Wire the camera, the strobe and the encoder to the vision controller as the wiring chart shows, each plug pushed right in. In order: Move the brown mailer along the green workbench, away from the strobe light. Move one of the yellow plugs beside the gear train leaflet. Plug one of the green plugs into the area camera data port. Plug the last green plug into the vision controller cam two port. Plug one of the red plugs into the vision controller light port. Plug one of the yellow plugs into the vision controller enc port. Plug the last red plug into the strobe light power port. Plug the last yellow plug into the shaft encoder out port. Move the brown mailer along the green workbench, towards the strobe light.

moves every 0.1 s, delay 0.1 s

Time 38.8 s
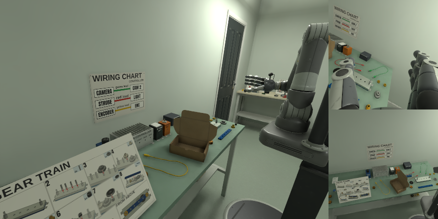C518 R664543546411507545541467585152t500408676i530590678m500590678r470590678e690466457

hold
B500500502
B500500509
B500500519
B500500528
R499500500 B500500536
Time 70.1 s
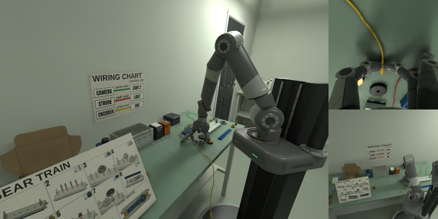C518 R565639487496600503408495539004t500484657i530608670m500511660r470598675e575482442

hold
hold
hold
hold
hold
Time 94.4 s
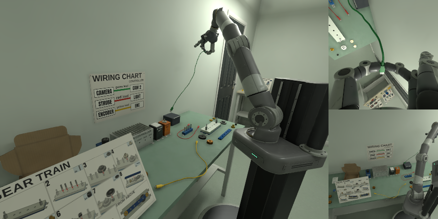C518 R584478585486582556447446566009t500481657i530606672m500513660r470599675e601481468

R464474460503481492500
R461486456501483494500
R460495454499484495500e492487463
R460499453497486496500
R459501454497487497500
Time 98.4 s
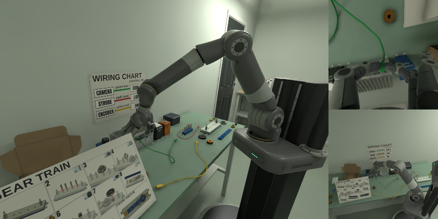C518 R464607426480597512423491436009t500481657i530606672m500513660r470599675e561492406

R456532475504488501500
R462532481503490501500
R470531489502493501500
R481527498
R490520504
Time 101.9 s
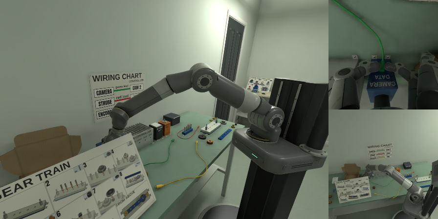C518 R436629423476597510436492424009t500481657i530607671m500513659r470594677e540518410

Rt500509496m500486493
Rt500510495m500484491r500501500
Rt500511494m500483490
Rt500512493m500482489
R501500499
R498500502
R496500504
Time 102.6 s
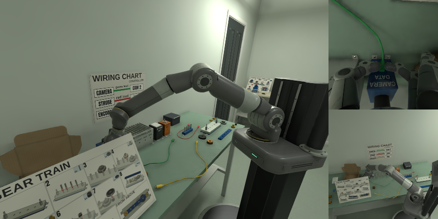C518 R436630423477597509436492424009t500481657i530607671m500513660r470594677e540518410

R494500505t500510495m500484491
R493500506t500511494m500482490
hold
R495500504m500482489
R498500503
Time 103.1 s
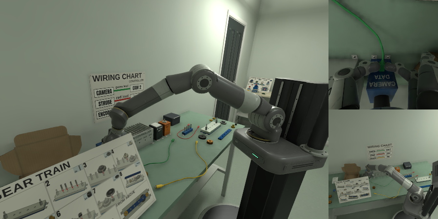C518 R436630423477597509435492424009t500481657i530607671m500513659r470594677e540519410

R499500502
R500500501
R500500500
hold
hold
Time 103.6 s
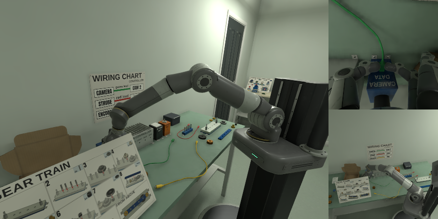C518 R436630423476597510436492424009t500481657i530607671m500513659r470594677e540518410

Rt500510495m500483491
Rt500512494m500482489
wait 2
R501500500t500507497m500488494
R502498499t500501499m500498499
R505491497t500499500m500501500e505492495
R508482495t500497500m500502500e509486493
R510471492t500496500m500503499
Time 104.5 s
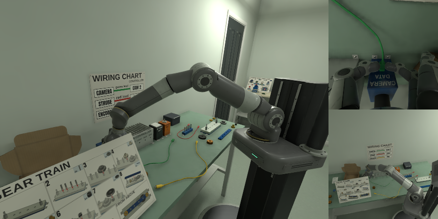C518 R437627423476597510436492424010t500480657i530607671m500514660r470594677e542514408

R512466493t500493500i500507495m500509500r500513493
R519466501498503501500t500496500r500519489
R528470509497505502500i500513490m500506501r500520488
R536483519496507503500r500518488
R540496526495509504500i500509493r500512491
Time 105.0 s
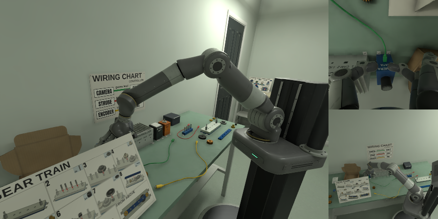C518 R448610424473596508432487428024t500475657i530616665m500522660r470613666e555497410

R541502530494510503500t500500501m500501500r500508493
R541501530495510502500i500505495r500503497
R540500530497510501500r500505496
R540500529497510500500r500505496
R540501529497510499500r500505496
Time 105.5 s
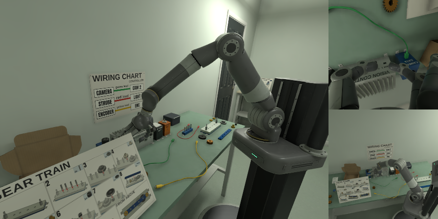C518 R470611440469595505421477443026t500474658i530623658m500523660r470622660e569484419

R540501530498511498500
R540503529498511497500
R540507529497510495500
R538512529496510493500e502499508
R536516528495511491500
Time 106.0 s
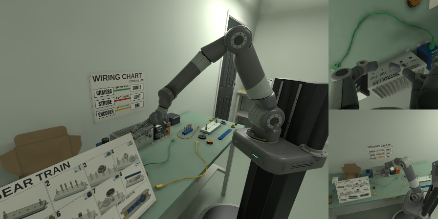C518 R492613457475597505410479461026t500475658i530624657m500523660r470625657e576479425

R535521526495511489500
R532523525495510488500
R526520521496508490500
R519515515497506492500
R511508508
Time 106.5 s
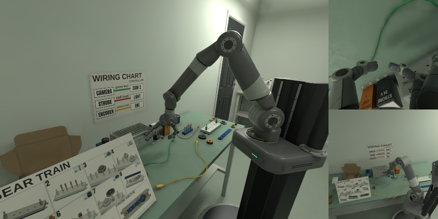C518 R509624470494600500402494479026t500475658i530625657m500523660r470625657e569484431

R503502503500501498500
hold
hold
hold
R502511499t500503500m500497500
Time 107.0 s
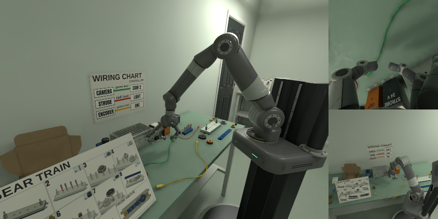C518 R511625471497600499402497481026t500475658i530625657m500523660r470625657e568485431

R504522499t500502499i500499501m500496499r500498501
R505529499t500502500i500500501m500497500r500499500
R504530499t500502499i500499502m500496498r500499501
R503525499t500501500i500501500m500500501r500502499
R501518499
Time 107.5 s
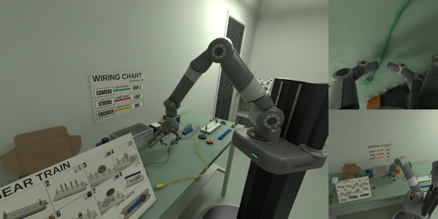C518 R513638471497600499402497481019t500477658i530625657m500519659r470624657e561491435

R500509500
Rm500501500
R500502500
Rt500500501
Rt500503501m500496500
Rt500504501
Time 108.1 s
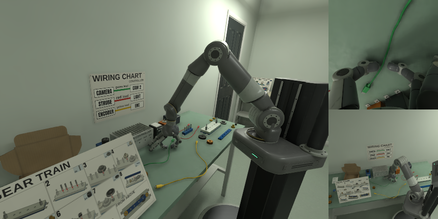C518 R513641471497600499402497481018t500478657i530625657m500520660r470625657e560492435

Rm500495500
Rt500503501m500495500
Rt500502501m500496500
Rt500502501m500496500
Rt500503501m500496500
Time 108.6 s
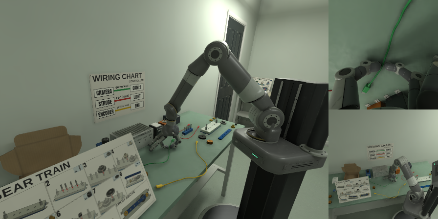C518 R513641471497600499402497481007t500483657i530625657m500513660r470625657e560492435

Rt500503501m500496500
R500500498t500503501m500496500
R502495495t500503501m500496500
R505489489t500504501m500496501
R509490481500499500500t500504500m500495500
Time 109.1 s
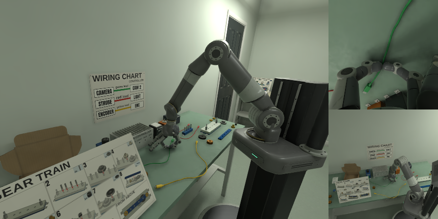C518 R514639469497600499402497481000t500486658i530625657m500508660r470625657e562490434

R512495474500498500500t500505500m500494500
R513499471500498500500t500503499m500498499
R513500471500498500500t500503497i500498501m500494496r500499501
R514500471500498500500t500506496i500494505m500491494r500496504
R513502472500498500500t500507495i500493506m500488493r500491507
